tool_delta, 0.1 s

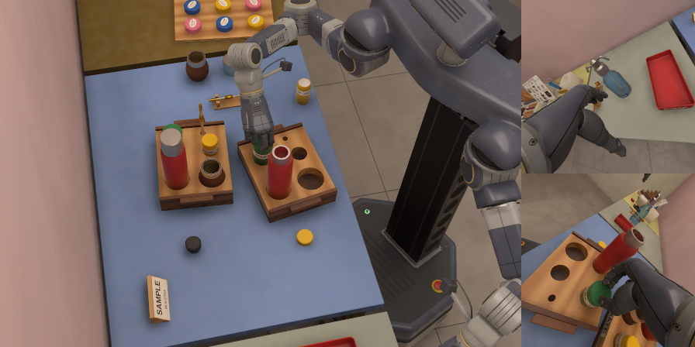R 27 1520 1106, 0 100 0, 29 0 -96, 21, tips 15 30 124, 23 65 125, 7 65 125, -10 40 66, -21 39 59. L 354 1395 432, 0 100 0, 80 0 60, 96, tips 15 12 123, 21 -106 124, 4 -106 125, -13 -107 122, -28 -104 102. Base. Camera 1657, 1 84 55, 100 -1 0

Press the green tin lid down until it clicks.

R500500500500500500504t500497501i500502501m500501500r499500501l500500500 L500500500500500500500 B500500500
